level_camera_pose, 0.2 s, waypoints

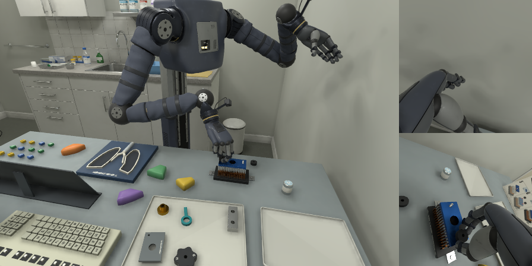R 85 451 671, -1 100 0, 56 0 -83, 19, tips 16 29 124, 23 63 125, 6 62 124, -10 40 59, -21 40 54. L 462 115 831, 13 66 -74, -95 -13 -29, 96, tips 15 12 123, 21 -106 124, 4 -106 125, -13 -107 122, -28 -104 102. Base. Camera 535, 0 46 89, 100 0 0
R521613418499600500556500417019t500500500i500500500m500500500r500500500l500500500 L615529458513566426405487471096t500500500i500500500m500500500r500500500l500500500 B500500500

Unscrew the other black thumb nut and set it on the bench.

R521613418500600500588500453004t501515495i499491497m500497499r500501497l500501498 L616529458
